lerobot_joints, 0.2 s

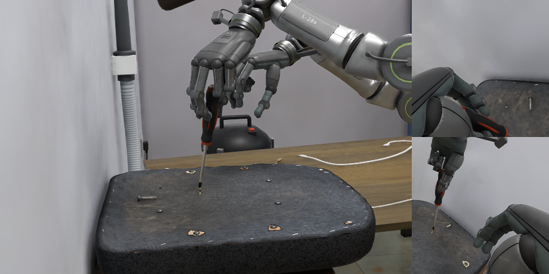R joints 48 12 81 48 -67 -18, 828 -83 374, 27 41 -87, 70 54 47, 44, tips 18 24 148, 28 86 149, 8 86 149, -12 48 79, -26 47 71. L joints 74 2 49 -28 -102 67, 877 173 416, 9 5 -99, -51 -86 -9, 20, tips 16 -37 147, 28 -73 149, 7 -76 149, -12 -51 67, -26 -49 61. Torso joints 480. Camera 677 1450 672, 16 -96 -23, -99 -15 -4
{"right_j1.pos": 47.8, "right_j2.pos": 12.0, "right_j3.pos": 80.7, "right_j4.pos": 47.9, "right_j5.pos": -67.4, "right_j6.pos": -18.1, "right_grip.pos": 39, "right_thumb_x.pos": 18.0, "right_thumb_y.pos": 24.5, "right_thumb_z.pos": 147.8, "right_index_x.pos": 28.3, "right_index_y.pos": 86.5, "right_index_z.pos": 148.7, "right_middle_x.pos": 7.6, "right_middle_y.pos": 86.4, "right_middle_z.pos": 149.1, "right_ring_x.pos": -11.6, "right_ring_y.pos": 48.1, "right_ring_z.pos": 78.6, "right_little_x.pos": -25.6, "right_little_y.pos": 46.6, "right_little_z.pos": 71.1, "left_j1.pos": 73.5, "left_j2.pos": 1.8, "left_j3.pos": 49.1, "left_j4.pos": -28.4, "left_j5.pos": -102.4, "left_j6.pos": 66.5, "left_grip.pos": 18, "left_thumb_x.pos": 15.7, "left_thumb_y.pos": -36.7, "left_thumb_z.pos": 147.4, "left_index_x.pos": 28.4, "left_index_y.pos": -73.4, "left_index_z.pos": 148.7, "left_middle_x.pos": 7.0, "left_middle_y.pos": -76.5, "left_middle_z.pos": 148.7, "left_ring_x.pos": -11.7, "left_ring_y.pos": -51.1, "left_ring_z.pos": 66.6, "left_little_x.pos": -25.9, "left_little_y.pos": -49.3, "left_little_z.pos": 60.8, "t1.pos": 480.2}

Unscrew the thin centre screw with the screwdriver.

{"right_j1.pos": 47.8, "right_j2.pos": 12.0, "right_j3.pos": 80.6, "right_j4.pos": 48.0, "right_j5.pos": -67.3, "right_j6.pos": -18.2, "right_grip.pos": 39, "right_thumb_x.pos": 17.9, "right_thumb_y.pos": 24.3, "right_thumb_z.pos": 147.8, "right_index_x.pos": 28.3, "right_index_y.pos": 86.5, "right_index_z.pos": 148.7, "right_middle_x.pos": 7.6, "right_middle_y.pos": 87.1, "right_middle_z.pos": 148.4, "right_ring_x.pos": -11.6, "right_ring_y.pos": 48.2, "right_ring_z.pos": 77.8, "right_little_x.pos": -25.4, "right_little_y.pos": 46.6, "right_little_z.pos": 71.2, "left_j1.pos": 78.9, "left_j2.pos": 1.0, "left_j3.pos": 36.5, "left_j4.pos": -29.4, "left_j5.pos": -103.7, "left_j6.pos": 78.5, "left_grip.pos": 5, "left_thumb_x.pos": 23.8, "left_thumb_y.pos": -61.7, "left_thumb_z.pos": 139.4, "left_index_x.pos": 26.4, "left_index_y.pos": -62.7, "left_index_z.pos": 144.9, "left_middle_x.pos": 6.7, "left_middle_y.pos": -64.0, "left_middle_z.pos": 143.9, "left_ring_x.pos": -11.8, "left_ring_y.pos": -51.5, "left_ring_z.pos": 66.1, "left_little_x.pos": -25.3, "left_little_y.pos": -48.8, "left_little_z.pos": 61.3, "t1.pos": 479.9}
